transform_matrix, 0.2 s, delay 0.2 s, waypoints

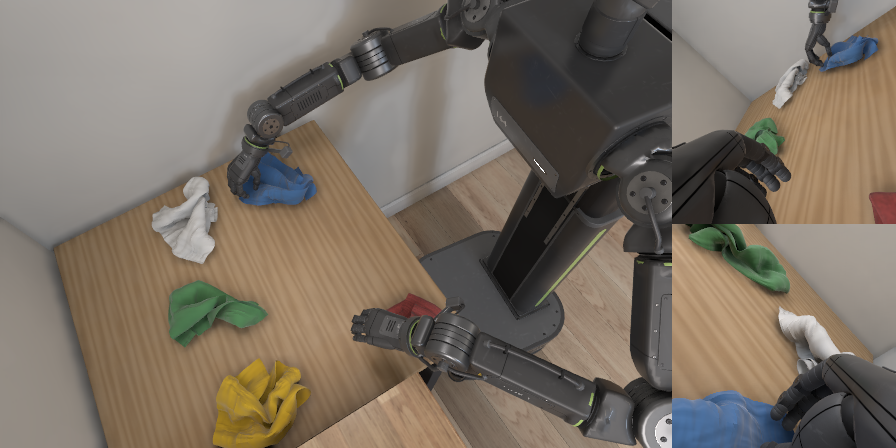R 602 -340 843, 5 2 -100, 94 33 5, 18, tips 12 24 105, 18 55 105, 4 55 105, -10 55 103, -23 57 92. L 468 144 942, 12 -13 -99, -66 73 -17, 50, tips 13 -8 105, 18 -71 105, 4 -71 105, -11 -71 102, -23 -73 92. Base. Camera 567 368 1802, -11 -48 -87, -92 38 -9
right matrix: -0.335 0.941 0.052 0.602 0.942 0.335 0.017 -0.340 -0.001 0.054 -0.999 0.843; gripper: 0.018; thumb: 0.012 0.024 0.105; index: 0.018 0.055 0.105; middle: 0.004 0.055 0.105; ring: -0.010 0.055 0.103; little: -0.023 0.057 0.092
left matrix: -0.745 -0.656 0.115 0.468 -0.667 0.734 -0.128 0.144 -0.001 -0.172 -0.985 0.942; gripper: 0.050; thumb: 0.013 -0.008 0.105; index: 0.018 -0.071 0.105; middle: 0.004 -0.071 0.105; ring: -0.011 -0.071 0.102; little: -0.023 -0.073 0.092
base: 0.000 0.000 0.000

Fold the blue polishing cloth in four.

right matrix: -0.335 0.941 0.044 0.603 0.942 0.335 0.016 -0.340 0.000 0.047 -0.999 0.844; gripper: 0.037; thumb: 0.012 0.015 0.105; index: 0.018 0.065 0.105; middle: 0.004 0.064 0.105; ring: -0.010 0.065 0.103; little: -0.023 0.066 0.092
left matrix: -0.745 -0.657 0.115 0.468 -0.667 0.734 -0.129 0.145 0.000 -0.173 -0.985 0.942; index: 0.017 -0.070 0.105; middle: 0.004 -0.070 0.105; little: -0.023 -0.072 0.092
